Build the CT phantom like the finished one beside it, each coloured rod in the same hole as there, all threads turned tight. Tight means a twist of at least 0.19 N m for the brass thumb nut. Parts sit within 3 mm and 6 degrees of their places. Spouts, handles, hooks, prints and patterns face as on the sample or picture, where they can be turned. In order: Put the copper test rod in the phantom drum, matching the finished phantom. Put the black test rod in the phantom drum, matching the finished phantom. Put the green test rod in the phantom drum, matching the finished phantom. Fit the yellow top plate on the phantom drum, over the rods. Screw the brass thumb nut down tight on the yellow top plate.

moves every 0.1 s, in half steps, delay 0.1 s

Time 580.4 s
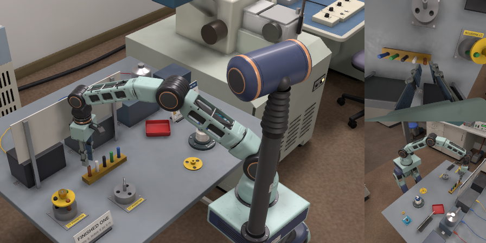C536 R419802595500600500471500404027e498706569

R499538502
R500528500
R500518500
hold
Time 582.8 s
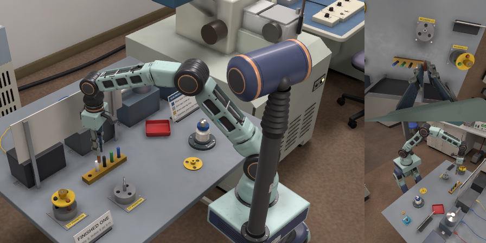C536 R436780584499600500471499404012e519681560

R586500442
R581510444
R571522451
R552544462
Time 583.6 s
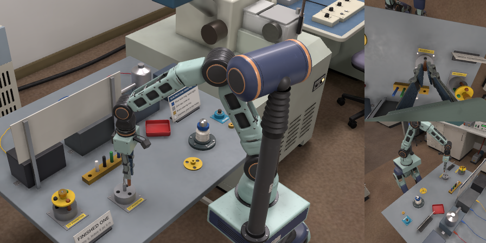C536 R460793567500600499471500404012e530673554

R500524500
hold
hold
R500500500
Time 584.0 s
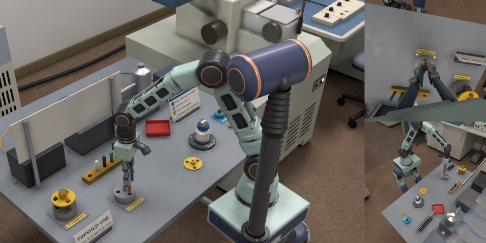C536 R460798567500600499471499404012e528674554

hold
hold
R500508500
R499516502
R499520502
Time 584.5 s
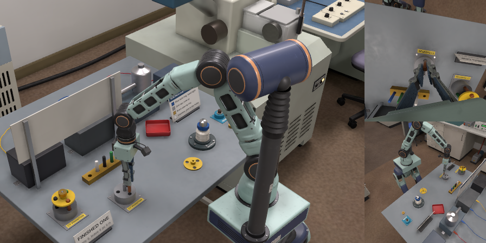C536 R460800568500600499471499404012e527674555

R499518502
R500522500
R500526500
R500524500
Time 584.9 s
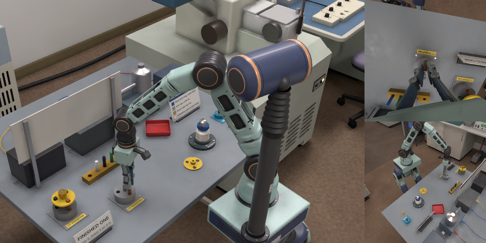C536 R460805568500600499471499404012e525676556

R500516500e489506494
hold
R500502500
hold
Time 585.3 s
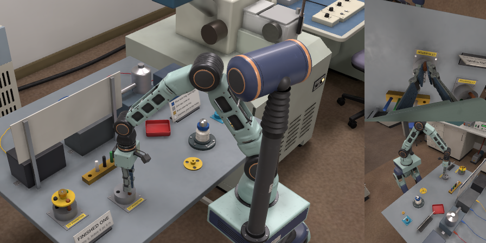C536 R460807568500600499471499404012e523677555

hold
R500502500500500500512
hold
hold
hold
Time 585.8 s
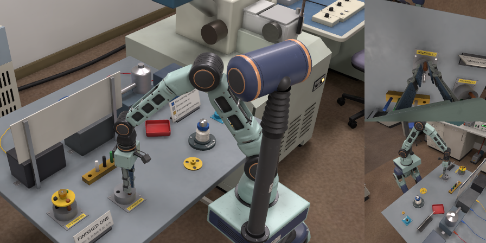C536 R460807568500600499471499404024e523677555

hold
hold
R500486500
R500470500
R499448502
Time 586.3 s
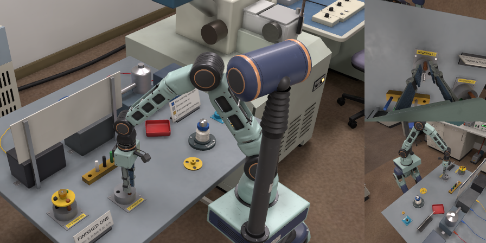C536 R460804568500600499471499404024e525676554

R496432507
R484436524500496500500
R469450544500492500503
R455474565501482498500
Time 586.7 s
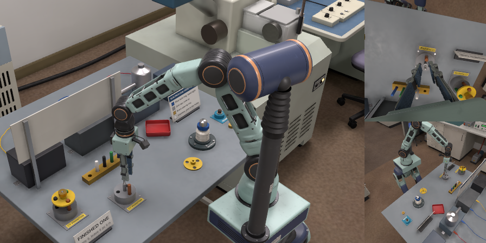C536 R456791573499600500474499404026e529674555

R447492579501470498500
R446500581500464500500
R449502580499464502500
R450500574499464502500
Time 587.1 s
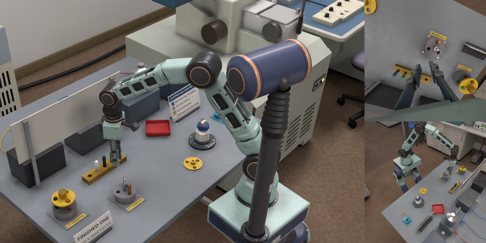C536 R445790590500600499498499400027e520682565

R450502574502464501500
R452508571502466501500
R455516565501468503500
R465528550499476502500
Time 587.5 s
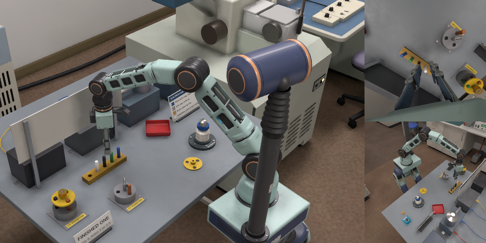C536 R434791605500600499524499403027e511693574

R477536532502482501500
R489534515502488501500
R496520505
R499508502
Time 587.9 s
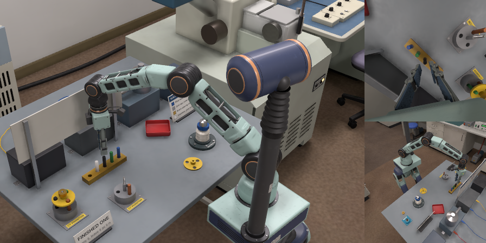C536 R431798609500600499533499406027e508699578

R500502500
hold
hold
R500514500
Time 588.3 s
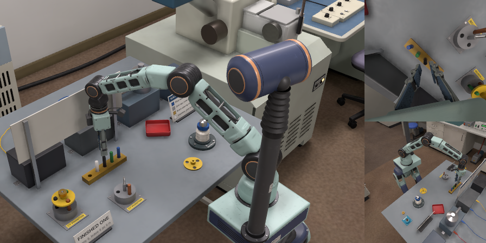C536 R431798609500600500533500405027e508699578

R502530501
R502542501500498500500
R500544500
R500538500
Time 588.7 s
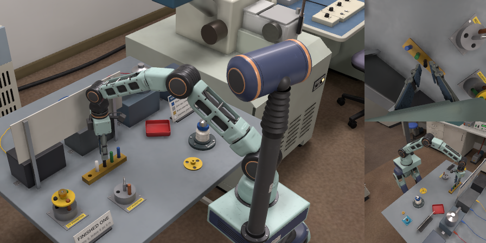C536 R431806609500600500533500406027e506702579

R500526500
R502512501
hold
hold
